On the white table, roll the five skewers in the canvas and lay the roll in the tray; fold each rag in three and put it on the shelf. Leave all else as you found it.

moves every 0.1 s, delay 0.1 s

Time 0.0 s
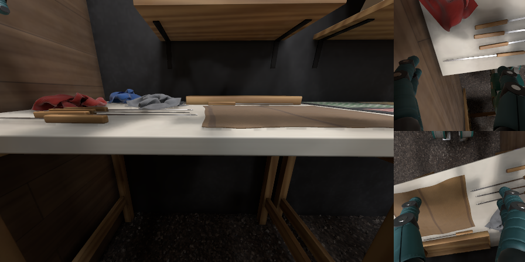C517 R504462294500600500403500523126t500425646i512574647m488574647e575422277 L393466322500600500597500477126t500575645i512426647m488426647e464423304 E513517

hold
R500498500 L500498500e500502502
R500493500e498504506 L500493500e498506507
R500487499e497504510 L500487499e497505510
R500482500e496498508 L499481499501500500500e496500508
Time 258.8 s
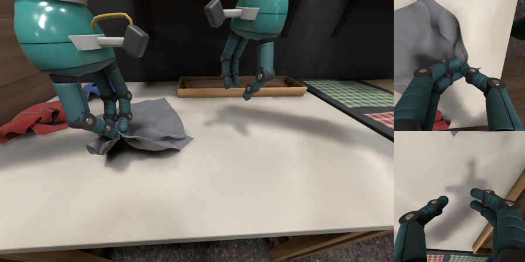C540 R521527318500600509461491592037t500473646i512526647m488526647e590482286 L466533289499600495489495401000t500508645i512495645m488499646e395484271 E497540

L502496490e499490502
L501499495e500496501
Le500498500
hold
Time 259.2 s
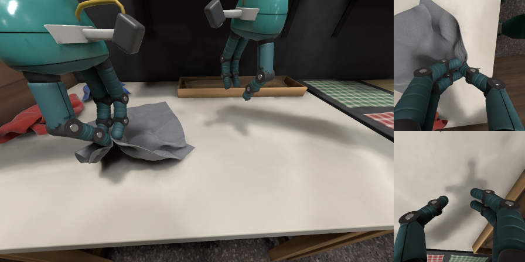C540 R521527318500600509461491592037t500473646i512526647m488526647e590482286 L466532286499600494488494401000t500508645i512495645m488499646e395482271 E497540

hold
R499501499500497500500t500498500i500502500m500502500 L500501500500502500500
R497502498499493500500 L499502499500503500500
R495503496499488499500t500499500i500501500m500501500 L499502499500505500500
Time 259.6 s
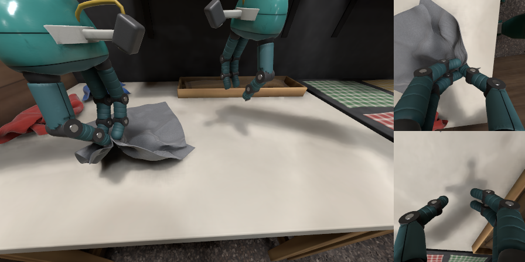C540 R521528318499600509457492590039t500471646i512527647m488527647e590483286 L466532286499600494486493401000t500508645i512495645m488499646e395482271 E497540

R493504494499484499500 L498503499500507500500
R492504493498482499500 L497503499501508500500
R491504494498482499500 L497503499501508500500
R491504495499482500500 L497503500500508500500
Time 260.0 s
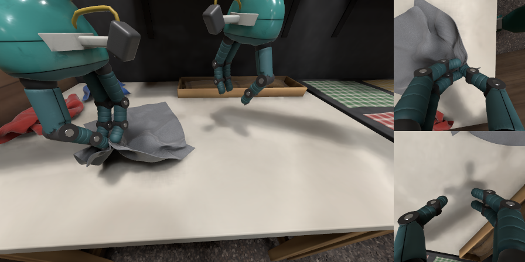C540 R518529315499600507438494578040t500471646i512528647m488528647e588483286 L465533285498600494476494403000t500508645i512495645m488500646e394482270 E497540

R492504494499482500500 L498503500500507500500
R493504493498482499500 L498503499501507499500
R492504494498482499500 L497503499501508499500
R492504494499482499500 L497503499501508500500
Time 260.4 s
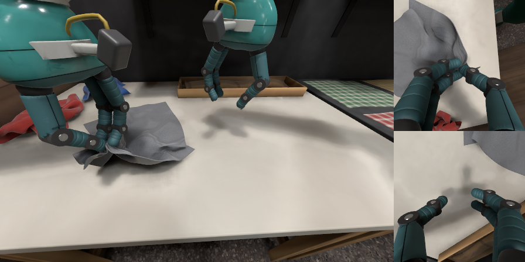C540 R514531313498600504419496558040t500471646i512528647m488528647e586483287 L464535285499600495465495406000t500508645i512495645m488500646e392482269 E497540

R492504494499482499500 L498503499500507500500
R492505494498482499500 L498503499500507500500
R492505494498482499500 L497503499501508500500
R492504494499482499500 L497503499501508500500
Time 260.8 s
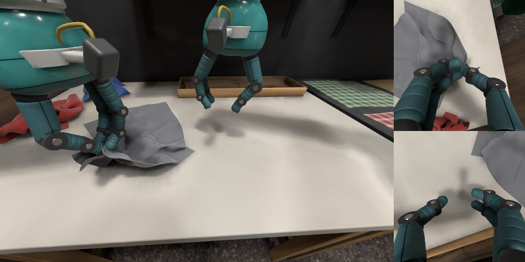C540 R510533310499600501405499530040t500471646i512528647m488528647e583484288 L463536285498600497453496412000t500508645i512495645m488500646e391482268 E497540

R492504494499482499500 L497503499500507500500
R491505494499482500500 L497503499500508500500
R490505494499482500500 L497504499501508500500
R490505494500482500500 L498504499501508499500
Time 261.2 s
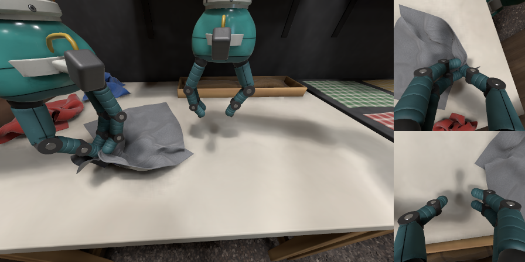C540 R506535307500600500400500502040t500471646i512528647m488528647e579484289 L462538284498600498443497418000t500508645i512495645m488500646e390482267 E497540

R490506493500482500500 L497503499500509499500
R490506493500482501500 L497503499500509500500
R490506494500483501500 L497504499501508500500
R490506494500482500500 L497504499501508500500
